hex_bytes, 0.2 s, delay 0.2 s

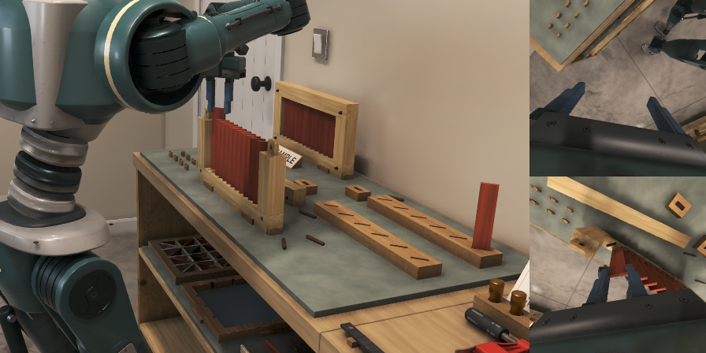R -96 273 1530, 0 100 0, 94 0 -35, 31. L -409 212 1636, 0 100 0, -44 0 -90, 110. Base. Camera 484, 1 27 96, 100 -4 0

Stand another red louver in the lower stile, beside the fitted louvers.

801801866800800800FBD800800800800800800000800800800
